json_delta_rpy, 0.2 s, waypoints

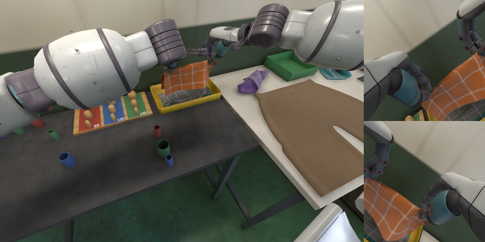R 692 -472 208, 36 0 -93, 93 0 36, 0, tips 22 52 153, 30 70 152, 5 63 156. L 728 -293 204, 32 -14 -94, -88 32 -35, 0, tips 23 -49 152, 34 -61 153, 7 -59 153. Head -32 49. Camera 219 -41 530, 56 -35 -75, -52 -85 0

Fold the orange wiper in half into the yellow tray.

{"right": {"position": {"x": 4.2, "y": -0.6, "z": -2.1}, "rotation": {"roll": -0.2, "pitch": 0.6, "yaw": 0.0}, "thumb": {"thumb_x": 3.1, "thumb_y": 29.7, "thumb_z": -13.8}, "index": {"index_x": -0.5, "index_y": -12.8, "index_z": -5.0}, "middle": {"middle_x": 1.3, "middle_y": -13.5, "middle_z": -7.3}}, "left": {"position": {"x": 4.5, "y": -0.5, "z": -2.0}, "rotation": {"roll": 0.3, "pitch": 0.4, "yaw": -0.1}, "thumb": {"thumb_x": 1.9, "thumb_y": -23.4, "thumb_z": -10.7}, "index": {"index_x": -4.8, "index_y": 12.7, "index_z": -6.9}, "middle": {"middle_x": 0.4, "middle_y": 7.3, "middle_z": -4.5}}, "head": {"pan": 0.3, "tilt": 0.0}}
